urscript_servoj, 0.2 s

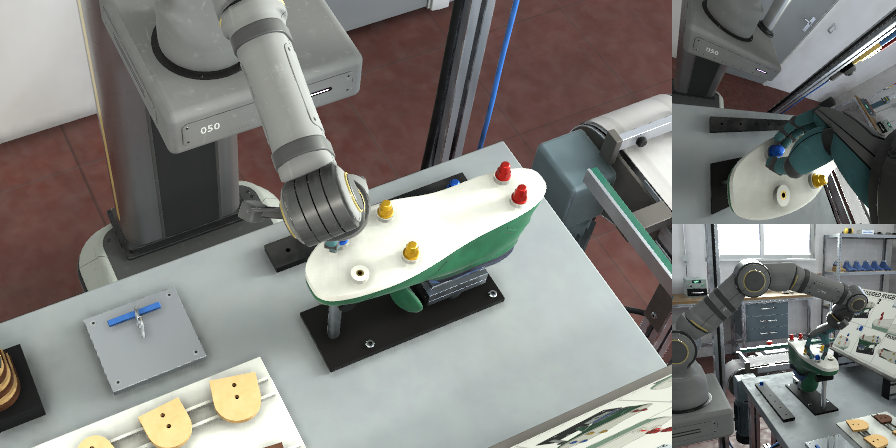R joints 15 41 11 69 17 99 -138, 474 -2 192, 0 0 -100, -67 74 0, 22, tips 13 22 104, 20 57 105, 5 57 106. Torso joints 570. Base. Camera 1105 -370 1223, -51 29 -81, 44 90 5
servoj([0.2619, 0.7099, 0.1881, 1.1967, 0.3026, 1.7288, -2.4150])
rq_move(184)
set_thumb([0.013, 0.022, 0.104])
set_index([0.020, 0.057, 0.105])
set_middle([0.005, 0.057, 0.106])
set_torso([0.570])
set_base([0.000, 0.000, 0.0000])

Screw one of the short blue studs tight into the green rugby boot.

servoj([0.2619, 0.7095, 0.1879, 1.1975, 0.3030, 1.7279, -2.4141])
rq_move(212)
set_thumb([0.013, 0.026, 0.104])
set_index([0.020, 0.052, 0.105])
set_middle([0.005, 0.051, 0.105])
